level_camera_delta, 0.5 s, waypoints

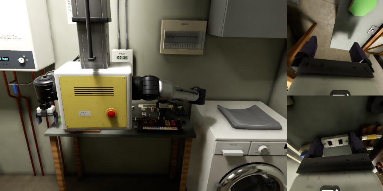R 155 685 1338, 0 100 0, 4 0 -100, 75. L -612 643 1120, 0 100 0, 100 0 6, 94. Base. Camera 698, 1 37 93, 100 -2 0

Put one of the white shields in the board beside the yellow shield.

R500488499500500500488 B500500500
